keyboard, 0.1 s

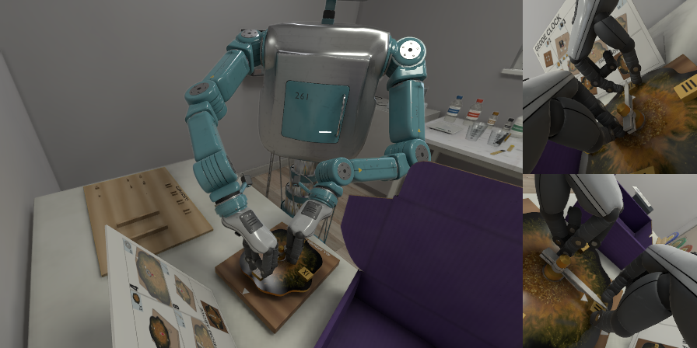R 16 427 343, 4 100 -8, 73 -8 -68, 7, tips 16 30 125, 16 60 124, 7 44 70. L 89 434 380, -18 95 -25, 48 31 82, 0, tips 9 -49 121, 19 -44 123, 7 -44 68. Base. Camera 1288, 2 50 87, 100 -5 0

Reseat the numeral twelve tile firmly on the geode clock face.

R> f1 x7
